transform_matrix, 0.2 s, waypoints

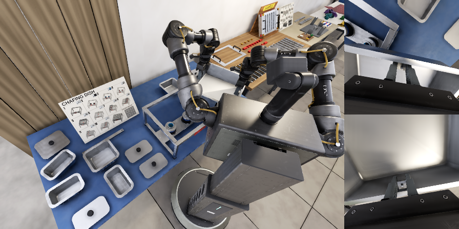R 458 42 292, 0 -1 -100, 97 -25 0, 22. L 525 296 293, 0 -1 -100, 97 -25 0, 22. Base. Camera -409 275 987, 61 12 -78, 28 -96 7
right matrix: 0.254 0.967 0.000 0.458 0.967 -0.254 -0.006 0.042 -0.005 0.002 -1.000 0.292; gripper: 0.022
left matrix: 0.254 0.967 0.003 0.525 0.967 -0.254 -0.008 0.296 -0.007 0.005 -1.000 0.293; gripper: 0.022
base: 0.000 0.000 0.000

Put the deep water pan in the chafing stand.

right matrix: 0.258 0.966 0.003 0.458 0.966 -0.258 0.005 0.041 0.006 0.002 -1.000 0.295; gripper: 0.009
left matrix: 0.264 0.965 -0.002 0.524 0.965 -0.264 0.001 0.295 0.001 -0.002 -1.000 0.295; gripper: 0.009
base: -0.091 -0.004 0.091
